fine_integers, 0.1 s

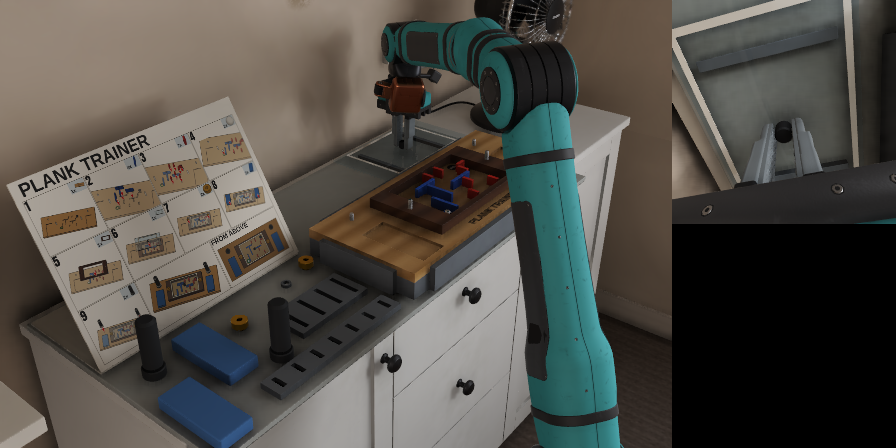R 871 -144 42, 0 0 -100, -91 -41 0, 17. Camera -563 661 792, 79 -35 -50, -42 -91 -3
87130,-14431,4193,-26371,17024,72,1736

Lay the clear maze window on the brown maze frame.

86343,-14267,8528,-26368,17027,40,0
